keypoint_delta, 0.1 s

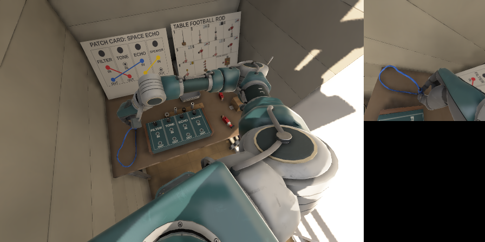R -197 489 231, -3 99 -11, -99 -1 16, 1, tips 17 36 124, 16 59 126, 6 45 63, -10 43 56, -22 42 51. Head -30 63. Camera 1397, 0 89 45, 100 0 0

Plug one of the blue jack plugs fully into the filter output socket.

R535501507485492463494492463t501516494i503484494m500499500r500500500l501499501
